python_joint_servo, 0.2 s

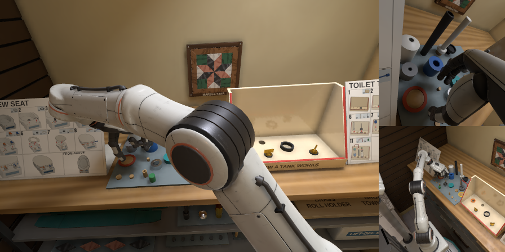R joints -54 35 65 -71 110 70, 538 437 76, -1 -1 -100, 66 -75 0, 71, tips 21 21 177, 34 113 178, 9 113 178, -14 56 93, -30 55 84. Torso joints 357. Base. Camera -14 215 531, 84 1 -54, -2 -100 -5
arm.servo_j([-0.951, 0.603, 1.140, -1.245, 1.915, 1.230])
arm.gripper.move(0.071)
arm.move_thumb(0.021, 0.021, 0.177)
arm.move_index(0.034, 0.113, 0.178)
arm.move_middle(0.009, 0.113, 0.178)
arm.move_ring(-0.014, 0.056, 0.093)
arm.move_little(-0.030, 0.055, 0.084)
torso.move(0.357)
base.move(0.000, 0.000, 0.000)

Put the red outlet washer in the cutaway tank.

arm.servo_j([-0.967, 0.729, 0.981, -1.258, 1.948, 1.211])
